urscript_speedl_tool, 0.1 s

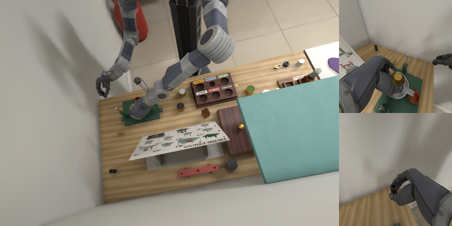R -525 877 428, -30 72 -63, -90 0 43, 13, tips 15 30 124, 24 57 125, 6 59 125, -10 43 56, -22 42 51. L -323 853 326, -50 80 35, 57 0 82, 29, tips 16 -16 125, 15 -77 126, 6 -44 74, -10 -40 66, -21 -39 59. Base. Camera 999, -15 94 31, 99 16 0

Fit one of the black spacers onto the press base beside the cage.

speedl(in_tool([0.053, -0.196, -0.083, 0.42, -0.02, -0.41]), a=5) # right
rq_move(255) # right
set_thumb([0.000, 0.000, 0.000]) # right
set_index([0.000, 0.000, 0.000]) # right
set_middle([0.000, 0.000, 0.000]) # right
set_ring([0.000, 0.000, 0.000]) # right
set_little([0.000, 0.000, 0.000]) # right
speedl(in_tool([0.017, 0.021, -0.173, 0.01, 0.04, 0.01]), a=5) # left
rq_move(177) # left
set_thumb([0.000, 0.000, 0.000]) # left
set_index([0.000, 0.000, 0.000]) # left
set_middle([0.000, 0.000, 0.000]) # left
set_ring([0.000, 0.000, 0.000]) # left
set_little([0.000, 0.000, 0.000]) # left
set_base([0.000, 0.000, 0.00])
